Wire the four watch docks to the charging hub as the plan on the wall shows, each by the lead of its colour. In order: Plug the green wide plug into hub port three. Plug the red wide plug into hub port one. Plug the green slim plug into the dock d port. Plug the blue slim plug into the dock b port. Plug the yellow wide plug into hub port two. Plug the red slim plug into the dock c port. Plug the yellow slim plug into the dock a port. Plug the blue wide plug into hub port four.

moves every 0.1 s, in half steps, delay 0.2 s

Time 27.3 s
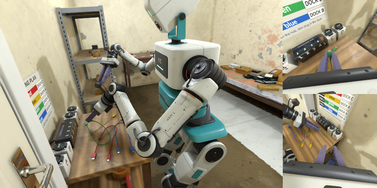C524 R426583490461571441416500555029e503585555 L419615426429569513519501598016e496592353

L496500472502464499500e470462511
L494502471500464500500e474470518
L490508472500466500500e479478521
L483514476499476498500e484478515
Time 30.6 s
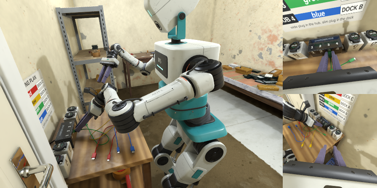C524 R426583490461571441416500555029e503585555 L408619413430569482475500597026e482567355

L502490501
L506480500500498500500
L513470496500494500500e492476502
L518464491500486500505e488458503
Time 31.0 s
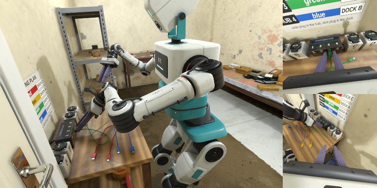C524 R426583490461571441416500555029e503585555 L409616413430569481474500597025e482566355

L524472483500476500500e486454515
L528486473499468498500e487454518
L526496467499464498500e488458522
L525500466499462498500e490464524
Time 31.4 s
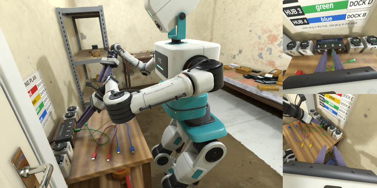C524 R426583490461571441416500555029e503585555 L415610408436570468455500589030e479556357

L526504467501464498500e491464526
L525504466502464499500e494464521
L525504466500464500500e494466523
Re500502500 L526502467499464498500e495466524
